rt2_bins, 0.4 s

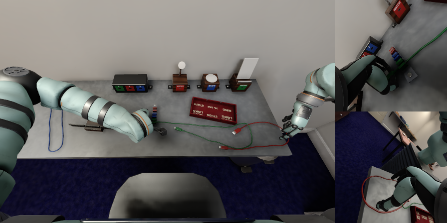R 347 -448 52, 0 0 -100, -86 51 0, 49, tips 13 -3 104, 13 81 105, 5 36 63. L 396 96 2, -2 9 -100, -100 -9 1, 3, tips 15 -30 89, 16 -52 91, 5 -38 52. Base. Head 0 50. Camera 155 -2 513, 50 0 -86, 0 -100 0

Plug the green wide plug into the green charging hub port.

0 128 128 128 128 128 128 101 128 128 128 128 128 128 128 128 128 142 140 128 119 127 52 255 128 128 128 128 128 128 128 128 128 128 128 128 128 128
